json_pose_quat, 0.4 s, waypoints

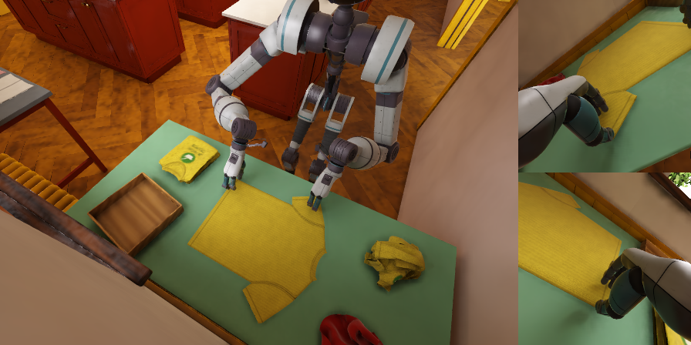R 629 -168 32, 0 0 -100, 100 1 0, 39, tips 21 28 153, 30 88 155, 6 88 154. L 534 180 31, 1 1 -100, -100 0 -1, 39, tips 21 -28 153, 30 -88 155, 6 -88 154. Base. Camera 1123 200 974, -51 -26 -82, -49 87 2
{"right": {"position": [0.629, -0.168, 0.032], "rotation": [0.001, 0.705, 0.709, 0.003], "gripper": 0.039, "thumb": [0.021, 0.028, 0.153], "index": [0.030, 0.088, 0.155], "middle": [0.006, 0.088, 0.154]}, "left": {"position": [0.534, 0.180, 0.031], "rotation": [0.005, -0.707, 0.707, -0.001], "gripper": 0.039, "thumb": [0.021, -0.028, 0.153], "index": [0.030, -0.088, 0.155], "middle": [0.006, -0.088, 0.154]}, "base": [0.000, 0.000, 0.000]}

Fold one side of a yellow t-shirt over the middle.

{"right": {"position": [0.629, -0.169, 0.022], "rotation": [0.002, 0.708, 0.706, 0.007], "thumb": [0.022, 0.028, 0.153], "index": [0.030, 0.088, 0.154]}, "left": {"position": [0.535, 0.180, 0.021], "rotation": [0.005, -0.707, 0.707, -0.002], "thumb": [0.022, -0.029, 0.153], "index": [0.030, -0.088, 0.154]}}
